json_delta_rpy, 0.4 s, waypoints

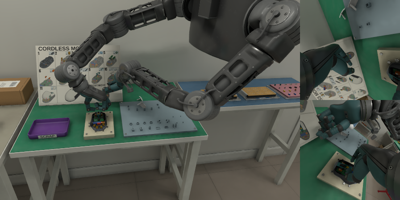R 481 -167 58, 1 -1 -100, -97 25 -2, 13, tips 17 27 107, 17 67 108, 7 43 74, -10 41 66. L 417 -288 83, 77 -39 -51, 63 63 46, 3, tips 15 -34 125, 16 -60 125, 6 -44 74, -10 -41 66. Base. Camera 651 636 587, -40 -77 -50, -90 44 5

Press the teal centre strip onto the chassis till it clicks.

{"right": {"position": {"x": 1.9, "y": 4.0, "z": 1.8}, "rotation": {"roll": -0.5, "pitch": 0.2, "yaw": 0.2}, "thumb": {"thumb_x": 0.0, "thumb_y": 0.0, "thumb_z": -0.1}, "index": {"index_x": -0.2, "index_y": -0.2, "index_z": 0.1}, "middle": {"middle_x": 0.0, "middle_y": 0.0, "middle_z": -0.2}, "ring": {"ring_x": 0.0, "ring_y": 0.0, "ring_z": -0.4}}, "left": {"position": {"x": 0.1, "y": 0.0, "z": -0.1}, "thumb": {"thumb_x": 0.0, "thumb_y": -0.1, "thumb_z": 0.0}, "index": {"index_x": -0.4, "index_y": -0.7, "index_z": 0.5}, "middle": {"middle_x": 0.0, "middle_y": 0.0, "middle_z": 0.1}, "ring": {"ring_x": 0.0, "ring_y": 0.0, "ring_z": 0.1}}, "base": {"forward": -0.2, "left": 0.1, "turn_left": 0.0}}
